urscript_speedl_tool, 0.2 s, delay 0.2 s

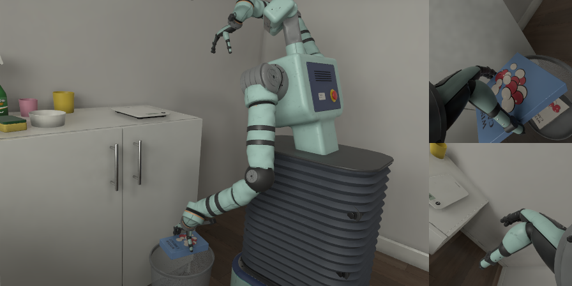R 26 -54 1410, 0 100 0, -73 0 68, 81, tips 13 -10 103, 18 89 104, 3 90 105. L -70 691 1089, 0 100 -1, 54 -1 -84, 81, tips 13 21 98, 18 -100 98, 4 -99 100. Camera 1039, 2 25 97, 100 -7 0

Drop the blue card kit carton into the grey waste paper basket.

speedl(in_tool([0.000, 0.000, 0.000, 0.00, 0.00, 0.00]), a=5) # right
rq_move(0) # right
set_thumb([0.000, 0.000, 0.000]) # right
set_index([0.000, 0.000, 0.000]) # right
set_middle([0.000, 0.000, 0.000]) # right
speedl(in_tool([0.001, 0.001, -0.099, 0.00, 0.00, 0.00]), a=5) # left
rq_move(0) # left
set_thumb([-0.012, 0.017, -0.013]) # left
set_index([0.000, -0.016, -0.012]) # left
set_middle([0.000, -0.027, -0.019]) # left
